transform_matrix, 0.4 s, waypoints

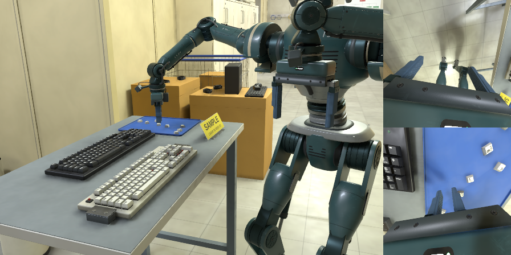R 249 -599 49, 0 0 -100, -72 -70 0, 23. L 489 170 228, 0 0 -100, 0 -100 0, 110. Base. Camera 1171 508 419, -68 -68 -28, -70 72 -3
right matrix: 0.696 -0.718 0.004 0.249 -0.718 -0.696 0.002 -0.599 0.001 -0.005 -1.000 0.049; gripper: 0.023
left matrix: 1.000 0.002 0.000 0.489 0.002 -1.000 -0.001 0.170 0.000 0.001 -1.000 0.228; gripper: 0.110
base: 0.000 0.000 0.000

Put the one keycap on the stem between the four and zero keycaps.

right matrix: 0.755 -0.655 0.002 0.210 -0.655 -0.755 -0.003 -0.651 0.004 0.001 -1.000 0.036
left matrix: 1.000 0.002 0.000 0.489 0.002 -1.000 0.000 0.170 0.000 0.000 -1.000 0.228
